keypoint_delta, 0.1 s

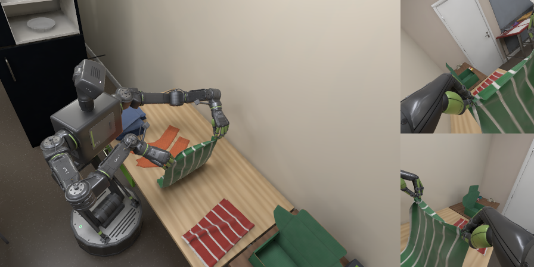R 5 1040 804, 50 82 30, 81 -31 -50, 0, tips 15 41 124, 22 50 126, 5 48 126, -13 47 122, -28 48 109. L 229 1034 977, 5 94 -34, -39 33 86, 0, tips 14 -41 125, 22 -50 125, 3 -49 126, -13 -47 122, -28 -49 109. Base. Camera 2217, 10 72 69, 99 -14 0

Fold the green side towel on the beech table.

R512511483502499498502499497t505538478i497476488m500488493r500501500l500500500 L511511484503500497502499498t507461477i496523488m502513492r500499500l500499500 B500500500
